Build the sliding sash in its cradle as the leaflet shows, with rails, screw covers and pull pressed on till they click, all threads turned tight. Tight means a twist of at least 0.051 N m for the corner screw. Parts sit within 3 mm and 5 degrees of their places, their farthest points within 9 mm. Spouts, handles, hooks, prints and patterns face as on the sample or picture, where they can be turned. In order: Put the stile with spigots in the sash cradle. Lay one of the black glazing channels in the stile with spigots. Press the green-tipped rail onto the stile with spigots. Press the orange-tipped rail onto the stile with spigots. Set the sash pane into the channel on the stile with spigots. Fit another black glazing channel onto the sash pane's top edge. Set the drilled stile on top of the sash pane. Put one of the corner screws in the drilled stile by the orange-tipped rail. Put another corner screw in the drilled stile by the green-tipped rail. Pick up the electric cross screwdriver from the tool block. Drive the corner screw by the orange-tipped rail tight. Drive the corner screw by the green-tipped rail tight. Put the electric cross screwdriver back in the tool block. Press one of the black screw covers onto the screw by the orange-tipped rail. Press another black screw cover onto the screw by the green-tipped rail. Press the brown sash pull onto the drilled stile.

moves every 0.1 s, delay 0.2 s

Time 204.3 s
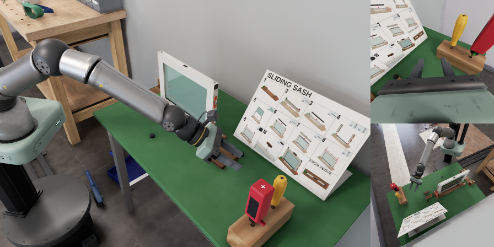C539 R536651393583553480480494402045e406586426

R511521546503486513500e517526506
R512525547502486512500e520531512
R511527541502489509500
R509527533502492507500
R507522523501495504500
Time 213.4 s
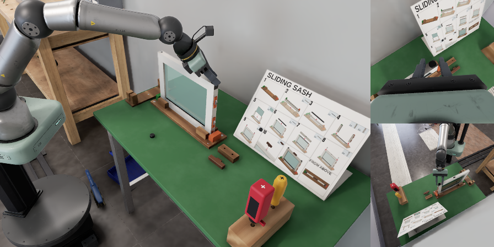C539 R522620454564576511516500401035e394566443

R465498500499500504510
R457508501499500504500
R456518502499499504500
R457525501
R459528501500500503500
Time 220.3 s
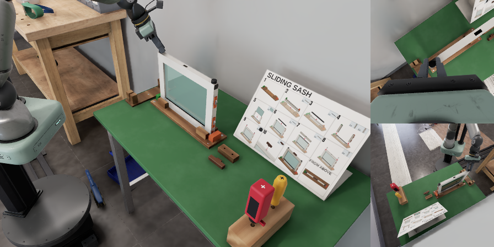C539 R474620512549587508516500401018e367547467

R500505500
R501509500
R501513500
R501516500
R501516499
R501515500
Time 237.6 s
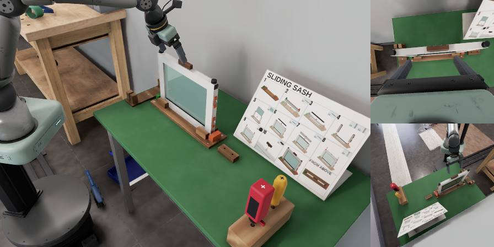C539 R486611480532591527563500422110e376552449

R492496499
hold
hold
hold
hold
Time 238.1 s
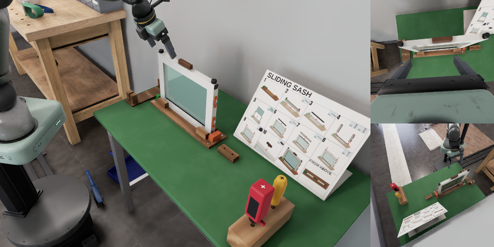C539 R477606479532591526563500422110e369548450

hold
hold
hold
hold
hold
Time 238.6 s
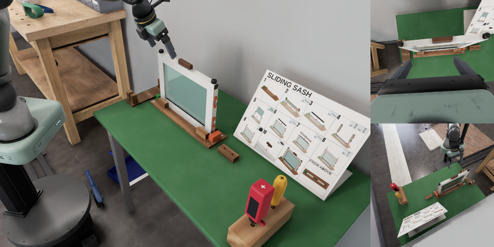C539 R477606479532591526563500422110e369548450

hold
hold
hold
hold
hold
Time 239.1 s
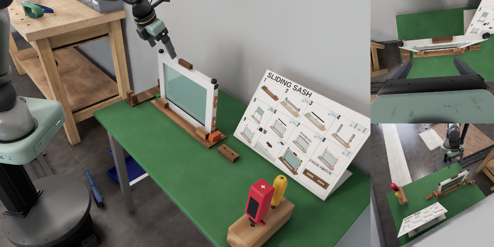C539 R477606479532591526563500422110e369548450

done
